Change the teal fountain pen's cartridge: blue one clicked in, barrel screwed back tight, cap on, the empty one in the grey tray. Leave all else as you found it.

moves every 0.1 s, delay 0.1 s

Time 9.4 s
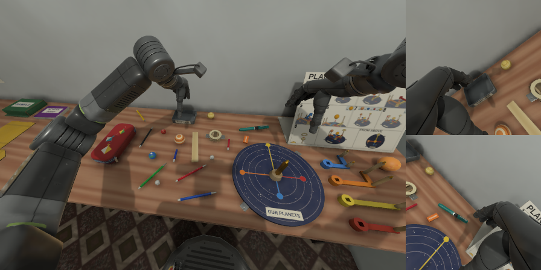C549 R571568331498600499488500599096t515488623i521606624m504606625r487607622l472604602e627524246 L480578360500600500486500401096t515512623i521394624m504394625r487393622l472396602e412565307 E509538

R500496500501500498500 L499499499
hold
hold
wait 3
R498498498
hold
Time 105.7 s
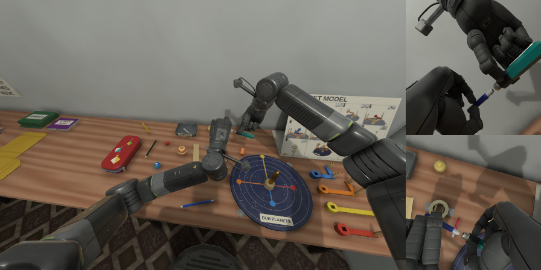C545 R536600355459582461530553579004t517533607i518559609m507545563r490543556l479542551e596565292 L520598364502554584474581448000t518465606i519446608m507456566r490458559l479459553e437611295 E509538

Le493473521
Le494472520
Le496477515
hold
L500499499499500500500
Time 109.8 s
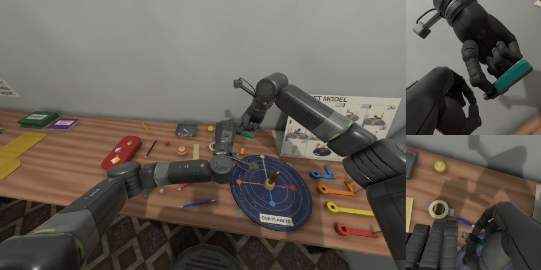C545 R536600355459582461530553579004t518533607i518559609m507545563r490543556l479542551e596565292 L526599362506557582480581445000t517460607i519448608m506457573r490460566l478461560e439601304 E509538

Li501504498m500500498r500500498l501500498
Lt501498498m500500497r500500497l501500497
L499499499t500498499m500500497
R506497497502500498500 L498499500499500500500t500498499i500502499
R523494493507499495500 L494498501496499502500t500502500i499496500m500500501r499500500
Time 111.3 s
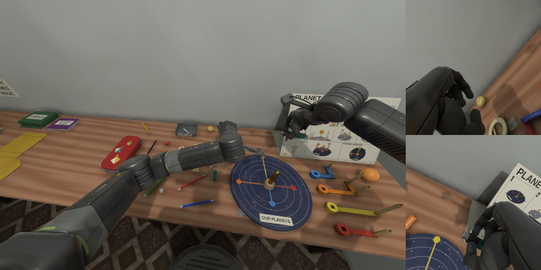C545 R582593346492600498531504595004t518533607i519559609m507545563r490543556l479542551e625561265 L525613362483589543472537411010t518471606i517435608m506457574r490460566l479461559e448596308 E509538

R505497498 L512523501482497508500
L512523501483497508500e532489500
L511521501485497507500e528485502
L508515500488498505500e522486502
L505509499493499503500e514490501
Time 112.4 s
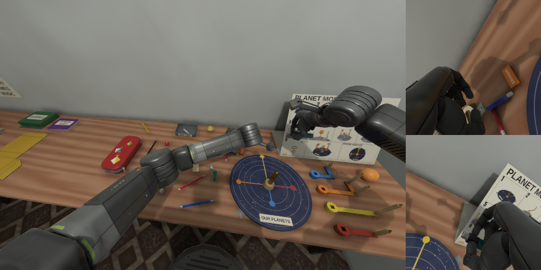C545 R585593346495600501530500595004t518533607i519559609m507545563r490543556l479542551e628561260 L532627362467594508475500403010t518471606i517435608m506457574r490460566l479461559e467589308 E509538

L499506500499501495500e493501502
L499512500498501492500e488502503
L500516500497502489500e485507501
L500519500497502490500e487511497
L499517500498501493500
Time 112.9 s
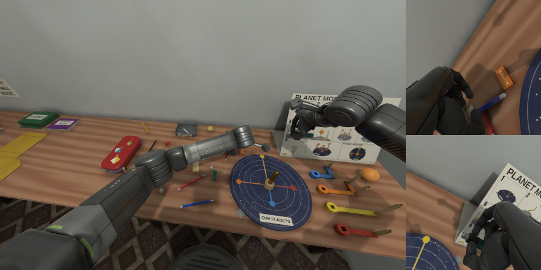C545 R585593345495600501530500595004t518533607i519559609m507545563r490543556l479542551e628561260 L533633362479598506473500404010t518471606i517435608m506457574r490460566l479461559e462591309 E509538

Rt502524484i505476481 L499515499499500496500
L499513499
L499510499
L500506500
hold
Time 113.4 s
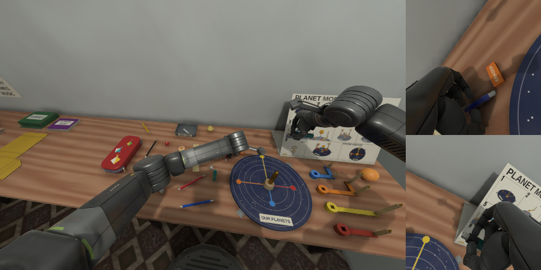C545 R585593345495600501530500595004t518533607i518559609m507545563r490543556l479542551e628561260 L533641362483599505473500404010t518471606i517435608m506457574r490460566l479461559e460595307 E509538

L499500499
Lt500499500i500502500
Lt500495500i501505500
Li501505500
Li501505500
Lt500498500i500505500
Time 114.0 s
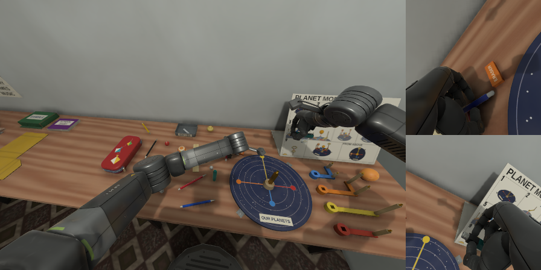C545 R585593345495600501530500595004t518533607i518559609m507545563r490543556l479542551e628561260 L533641362483599505473500404005t518468606i518439608m506457574r490460566l479461559e460595307 E509538

Li500505500
Lt500498500i500505500
Lt500497500i501506499
Lt500501500i500502499
Lt501498498i501503497m500500499r500500499l500500499
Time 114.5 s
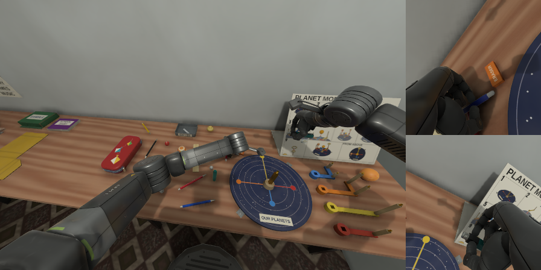C545 R585593346495600501530500595004t518533607i518559609m507545563r490543556l479542551e628561260 L533641362483599505473500404000t517465607i519445609m506457574r490460566l479461559e460595307 E509538

Lt501496497i501505496m500500497r500500497l501500497
Lt501494497
Lt500494498i501506498m500500497r500500497
Lt500494498m500500497r500500497l501499497
Lm500500497
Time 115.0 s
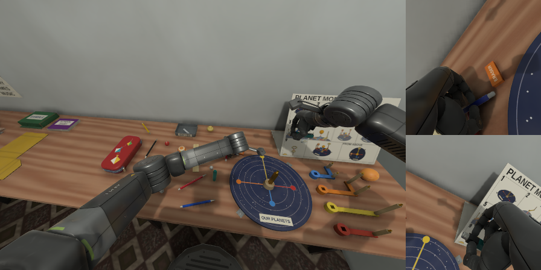C545 R585593346495600501530500595004t518533607i518559609m507545563r490543556l479542551e628561260 L533641362483598505473500404000t518465606i519446607m506457571r490460563l479461557e460595307 E509538

Li501506497m500500497r500500497
Lt501494497m500500497r500500497l500500498
hold
Lm500500497r500499497l500500498
L499497499
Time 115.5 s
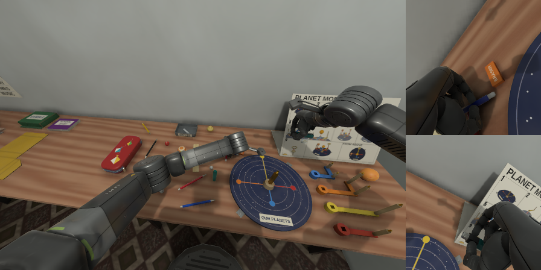C545 R585593346495600501530500595004t518533607i518559609m507545563r490543556l479542551e628561260 L533641362483599505473500404000t518464606i519446608m506457566r491460559l479460553e460595307 E509538

L499494499
L499490499m500499498r499499499l500499499
L499487499502501499500
L499482499505502497500
L497477499509502495500m500499499r500498499l500499500
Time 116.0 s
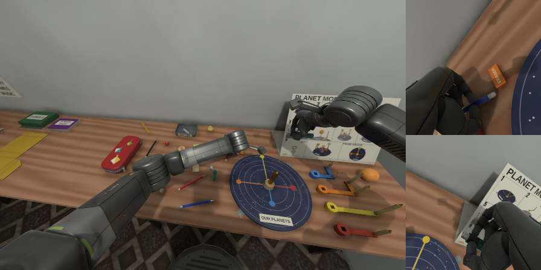C545 R585593345495600501530500595004t518533607i518559609m507545563r490543556l479542551e628561260 L533637362484599507472502404000t518464606i519446608m506456563r490459557l479459551e459595307 E509538

L496473498512503493500
L494472498515504492500e476500503
L491472499516504492500
R492500501499501501500 L487473500516504491500
R475502505494502505500 L483475501516504491500
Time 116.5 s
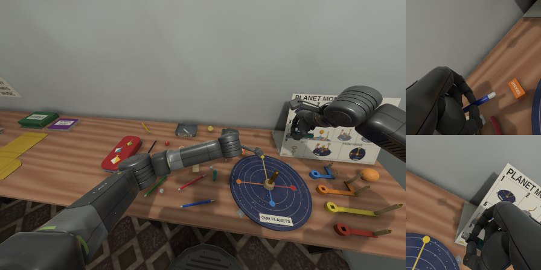C545 R585593346495600501530500595004t518533607i518559609m507545563r490543556l479542551e628561260 L531624363498595531468528409000t518464606i519446608m506455563r490457556l478458551e448595308 E509538

R459505509489502508500 L481476502516504491500
R452506512487503510500e474501538 L480476503516504492500
R452507511488503510500e472499536 L480476504516504492500
R453506510488503510500 L481477503516504491500
R453506509488502511500 L481476503516504491500
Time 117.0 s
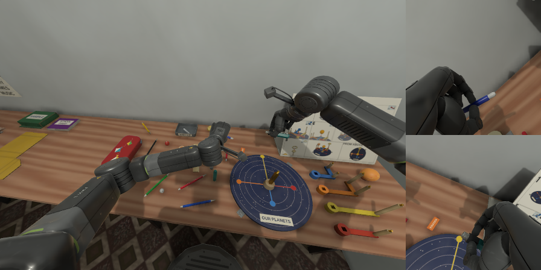C545 R564596350479596483533523592004t518533607i518559609m507545563r490543556l479542551e618562275 L522611365514582556469557424000t518464606i519446608m506455563r490457556l478458551e432597305 E509538

R453507510488503511500 L481477503516504491500e472502490
R453508510488503510500 L483478503515503492500e476501491
R453507511488503510500 L490482500513503493500
R460506509489502509500 L499486497510502495500
R477503504 L508492495506501497500
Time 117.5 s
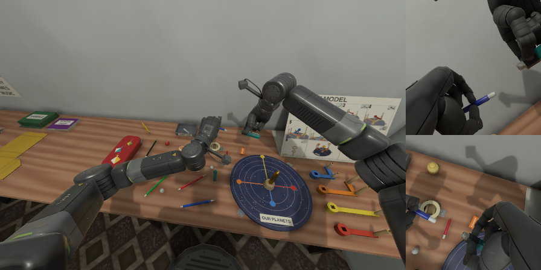C545 R539600354461585464530549582004t518533607i518559609m507545563r490543556l479542551e601564289 L516600367528562573474578444000t518464606i519446608m506455563r490457556l478458551e419599300 E509538

R494500500499501502500 L513497493
L512498494
L507499496501500500500
hold
hold
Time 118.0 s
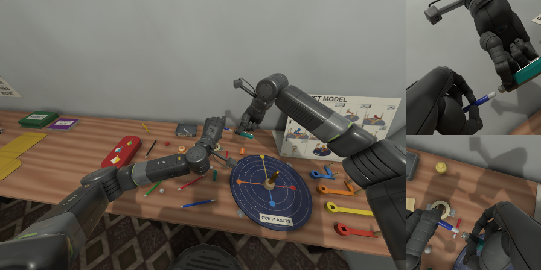C545 R536600355458582462530552580004t518533607i518559609m507545563r490543556l479542551e596565292 L520599365530559575475581447000t518464606i519446608m506455563r490457556l478458551e422601300 E509538

hold
hold
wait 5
R500498499 L502499498499501498500
L504499497498501497500
Ri505476480 L506499497
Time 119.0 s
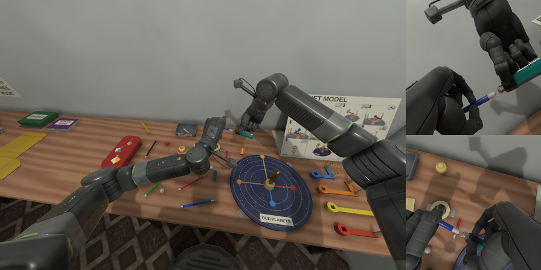C545 R536600355458582462530552580004t518533607i518559609m507545563r490543556l479542551e596565292 L521599365531559575476581446000t518464606i519446608m506455563r490457556l478458551e422601300 E509538

L506499497500500499500
L506499497
L506499496
L504499496
hold
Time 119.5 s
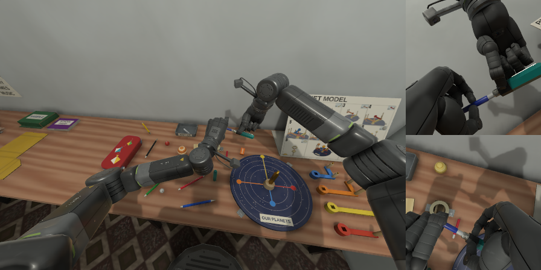C545 R536600355458582462530552580004t518533607i519559609m507545563r490543556l479542551e597565292 L523599364532559574477581446000t517464606i519446609m506455563r490457556l478458551e425603300 E509538

R497499499500499500500
hold
hold
hold
L500499499
L498498499t502495498i501507495
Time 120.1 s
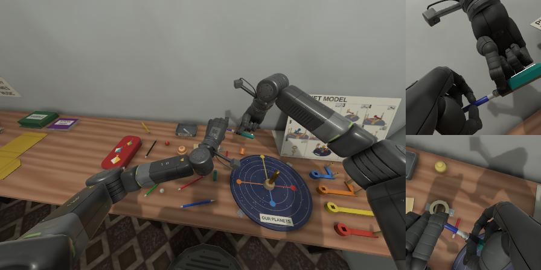C545 R536601355458582461529552580004t518533607i519559609m507545563r490543556l479542551e597565292 L523599364532559574477581446000t517464606i519446609m506455563r490457556l478458551e425603300 E509538

L498498499
hold
hold
L499498499e498496502
L498498500
hold
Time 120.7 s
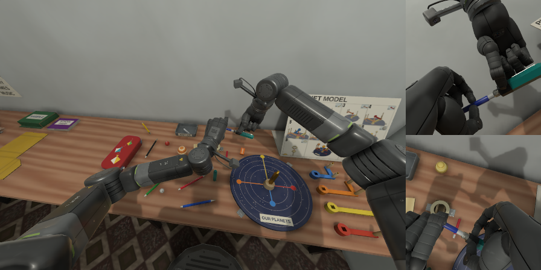C545 R536600355458582461529552580004t518533607i519559609m507545563r490543556l479542551e596565292 L523599364532559574477581446000t517464606i519446608m506455562r490457556l478458551e424602300 E509538

R500499499
hold
hold
L500498498
L501498498
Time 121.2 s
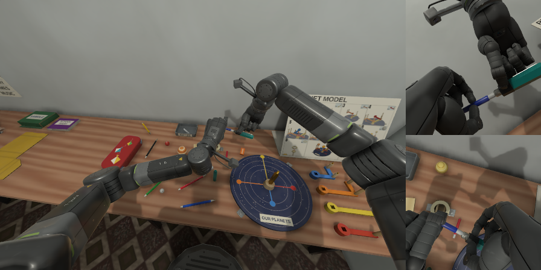C545 R536600355458582461529552580004t518533607i519559609m507545563r490543556l479542551e596565292 L522599364532559574477581446000t518464606i519446608m506455562r490457556l478458551e424602300 E509538

L502498498
Rt502523485i505476480 L503499497
L504499497
L505500497
L504499497
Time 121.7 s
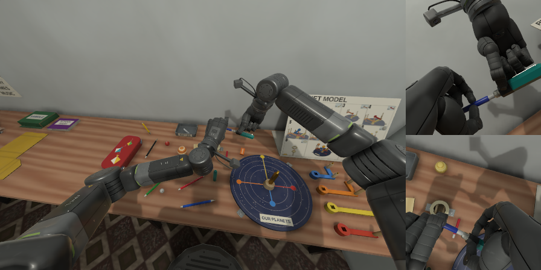C545 R536601355458582461529552580004t518533607i518559609m507545563r490543556l479542551e596565292 L523598364532559574477581446000t517464606i519446608m506455562r490457556l478458551e424602300 E509538

hold
L502499497
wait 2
L498499499
L494499501
R498498499500500500500 L494499501
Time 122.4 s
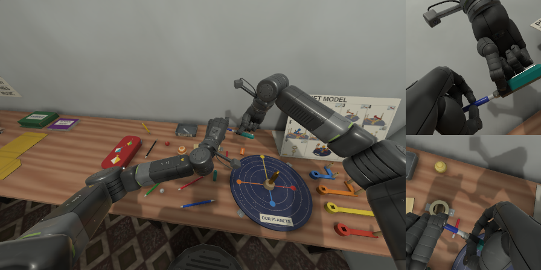C545 R536601355458582461529552580004t518533607i518559609m507545563r490543556l479542551e596565292 L523598363532559574477581446000t517464606i519446608m506455562r490457556l478458551e425602300 E509538

hold
R500499499
hold
hold
hold
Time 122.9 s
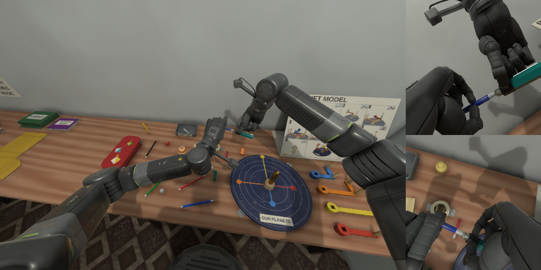C545 R536600355458582461529552580004t518533607i518559609m507545563r490543556l479542551e596565292 L522598364532559574477581446000t518464606i519446608m506455562r490457556l478458551e423602300 E509538

L500499498
hold
hold
hold
L500500499
L499501499
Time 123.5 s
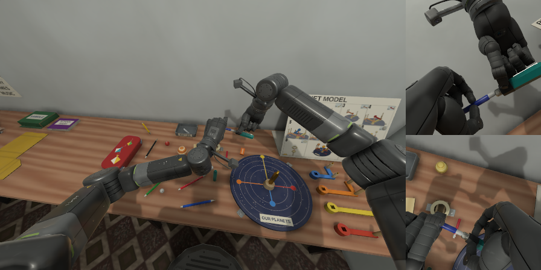C545 R536600355458582461529552580004t518533607i518559609m507545563r490543556l479542551e596565292 L522599364532559574477581446000t518464606i519447608m506455562r490457556l478458551e423602300 E509538

hold
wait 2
L500499499
L501499498
hold
L503499497
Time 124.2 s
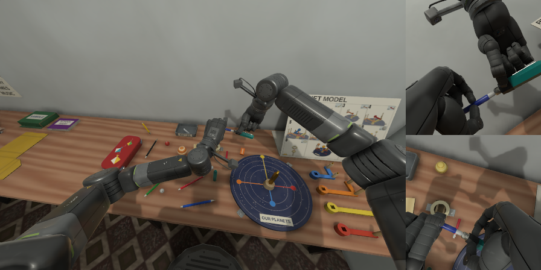C545 R536600355458582461529552580004t518533607i518559609m507545563r490543556l479542551e596565292 L522599364532559574477581446000t518465606i519447608m506455562r490457556l478458551e423602299 E509538

L504499497
L504500497
hold
hold
L502498498
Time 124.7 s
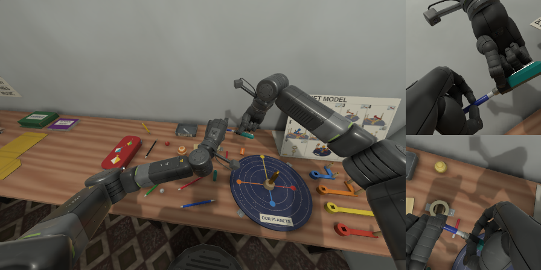C545 R536601355458582461530552580004t518533607i518559609m507545563r490543556l479542551e596565292 L523599363532559574477581446000t518464606i519447608m506455562r490457556l478458551e424603299 E509538

hold
hold
L500499499500502500500
L499498500500504501500
L498498501500505501500
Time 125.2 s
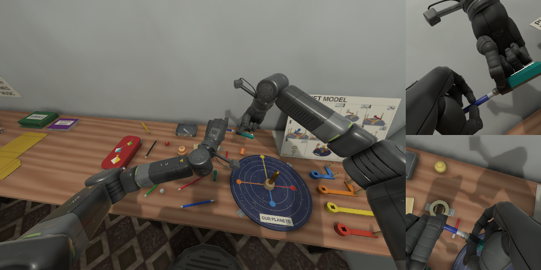C545 R536601355458582461530552580004t518533607i518559609m507545563r490543556l479542551e596565292 L523599363533559574477581446000t518464606i519447608m506455562r490457556l478458551e424603299 E509538

L497498501500504501500
L497498501500503501500
hold
hold
hold
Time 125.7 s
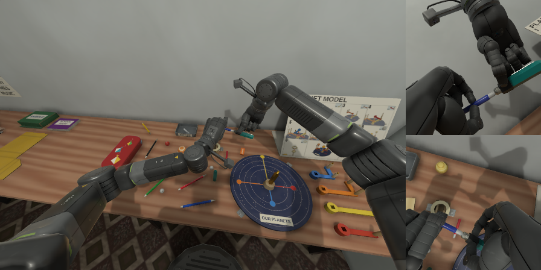C545 R536600355458582461529552580004t518533607i518559609m507545563r490543556l479542551e596565292 L522599364536559572472580447000t518465606i519447608m506455562r490457556l478458551e421600300 E509538

L500499499
hold
L501498499
hold
hold
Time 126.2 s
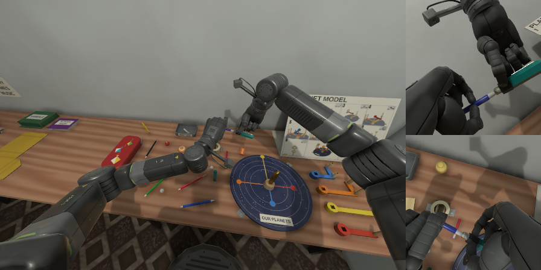C545 R536600355458582461529552580004t518533607i518559609m507545563r490543556l479542551e596565292 L523599364536559572472580447000t518465606i519447608m506455562r490457556l478458551e421600300 E509538

L500499499
hold
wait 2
L501499499
hold
hold
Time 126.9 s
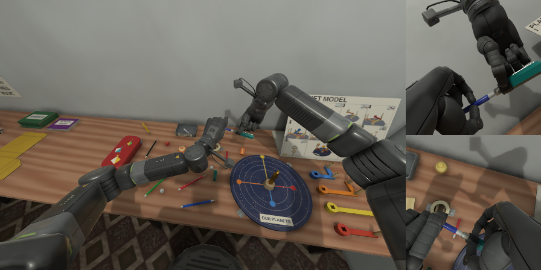C545 R536600355458582461529552580004t518533607i518559609m507545563r490543556l479542551e596565292 L523599364536559572472580447000t518465606i519447608m506455562r490457556l478458551e421600300 E509538

L500498499
hold
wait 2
L501499499
hold
hold
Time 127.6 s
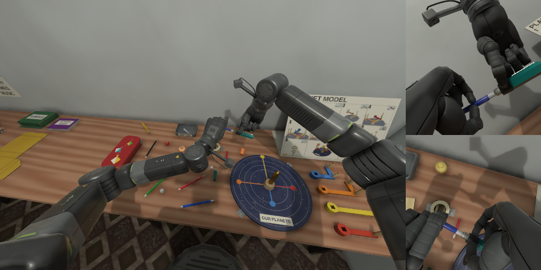C545 R536600355458582461529552580004t518533607i518559609m507545563r490543556l479542551e596565292 L523599364536559572472580447000t518465606i519447608m506455562r490457556l478458551e421600300 E509538

hold
hold
hold
L501498499
hold
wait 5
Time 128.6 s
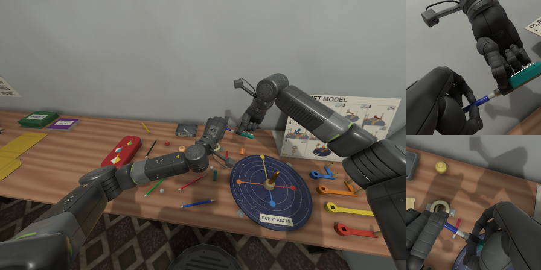C545 R536600355458582461529552580004t518533607i518559609m507545563r490543556l479542551e596565292 L523598364536559572472580447000t518465606i519446608m506455562r490457556l478458551e422600300 E509538

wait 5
Rt503523486i506476479
hold
hold
hold
hold
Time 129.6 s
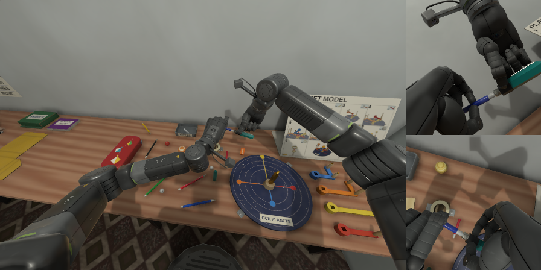C545 R536600355458582461529552580004t518533607i518558608m507545563r490543556l479542551e596565292 L523598364536559572472580447000t518465606i519447608m506455562r490457556l478458551e422600300 E509538

hold
hold
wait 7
Lt501494498i501506497
hold
hold
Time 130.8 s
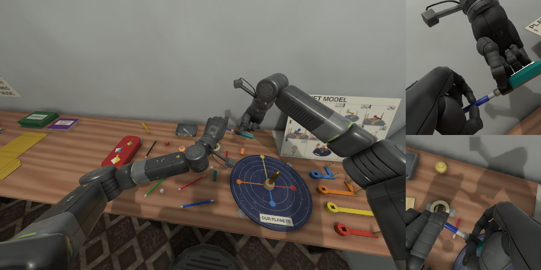C545 R536600355458582461529552580004t518532607i518558608m507545563r490543556l479542551e596565292 L523598364536559572472580447000t518464606i519446608m506455562r490457556l478458551e422600300 E509538

hold
Rt503525485i506477481
L500498499
hold
hold
hold
